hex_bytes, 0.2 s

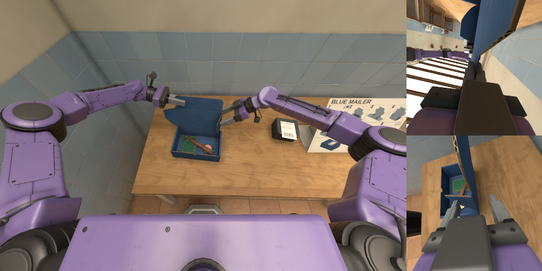R 99 515 436, -76 65 5, 10 4 99, 70. L -93 439 464, 97 21 -12, 11 5 99, 6. Base. Head 0 57. Camera 700, 0 84 54, 100 0 0

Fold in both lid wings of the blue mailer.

84B80C859800800800427800800800800800800FFF800800800800800
